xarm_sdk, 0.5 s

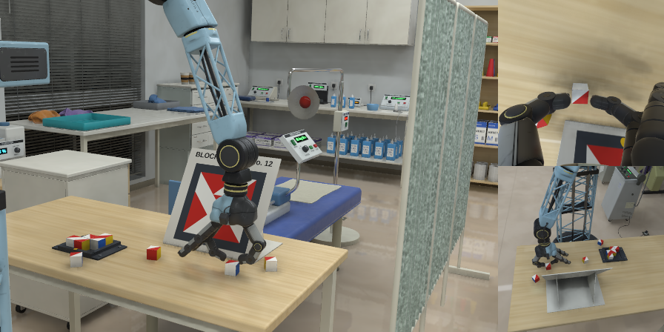R 494 -414 35, 0 2 -100, 7 100 2, 31, tips 0 -29 158, 30 124 158, 0 26 160, -30 120 161. Camera -816 -766 559, 95 23 -20, 24 -97 3
arm.set_servo_cartesian([493.7, -414.3, 35.2, 178.7, -0.3, 176.1])
arm.set_gripper_position(175)
arm.move_thumb(0.0, -29.1, 157.8)
arm.move_index(30.3, 123.9, 157.8)
arm.move_middle(0.0, 25.6, 159.8)
arm.move_ring(-30.3, 120.4, 160.8)

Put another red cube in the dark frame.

arm.set_servo_cartesian([494.0, -414.7, 29.9, 178.8, -0.2, 176.1])
arm.set_gripper_position(113)
arm.move_thumb(0.0, -24.4, 158.0)
arm.move_index(30.3, 124.4, 157.2)
arm.move_middle(0.0, 20.0, 160.0)
arm.move_ring(-30.3, 124.4, 157.0)
